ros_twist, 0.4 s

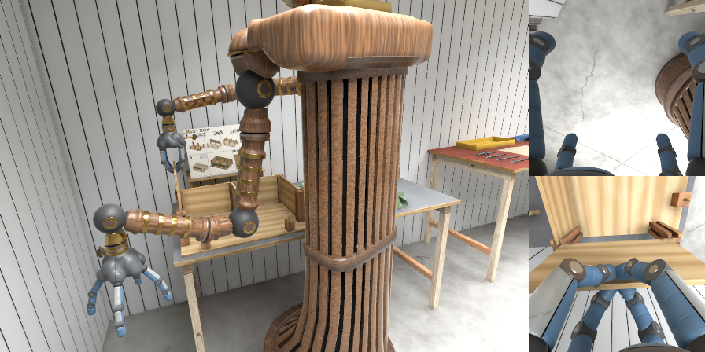R 619 351 333, -2 1 -100, -36 93 2, 8, tips 0 -13 176, 12 -3 176, -2 14 176, -13 4 177. L 160 721 78, 0 0 -100, 89 -45 0, 195, tips 0 110 179, 110 0 179, 0 -110 179, -110 0 179. Base. Camera -696 828 683, 76 -58 -30, -62 -78 -7

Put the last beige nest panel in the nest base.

right_twist: {linear: {x: -0.002, y: 0.001, z: -0.021}, angular: {x: 0.00, y: 0.00, z: 0.00}}
right_gripper: {position: 0.000}
right_thumb: {thumb_x: 0.000, thumb_y: 0.000, thumb_z: 0.000}
right_index: {index_x: -0.004, index_y: 0.001, index_z: -0.004}
right_middle: {middle_x: 0.000, middle_y: 0.000, middle_z: 0.000}
right_ring: {ring_x: 0.000, ring_y: 0.000, ring_z: 0.000}
left_twist: {linear: {x: 0.000, y: 0.000, z: 0.000}, angular: {x: 0.00, y: 0.00, z: 0.00}}
left_gripper: {position: 0.195}
left_thumb: {thumb_x: 0.000, thumb_y: 0.000, thumb_z: 0.000}
left_index: {index_x: 0.000, index_y: 0.000, index_z: 0.000}
left_middle: {middle_x: 0.000, middle_y: 0.000, middle_z: 0.000}
left_ring: {ring_x: 0.000, ring_y: 0.000, ring_z: 0.000}
cmd_vel: {linear: {x: 0.000, y: 0.000}, angular: {z: 0.000}}
